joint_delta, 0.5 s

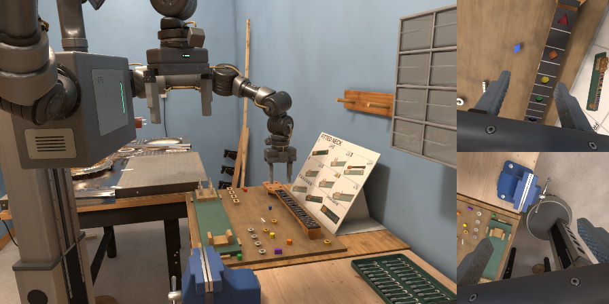R joints 152 39 -125 130 -68 41 -141, 382 -280 1342, 0 0 -100, -70 -72 0, 110. L joints 92 22 -119 65 -65 14 58, 626 276 1016, -1 0 -100, 98 21 -1, 58. Torso joints 906. Base. Camera 502 -921 1417, -5 97 -23, 100 4 -4

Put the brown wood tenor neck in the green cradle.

R500500501500501501501500 L446412465318527557439500 B500500500
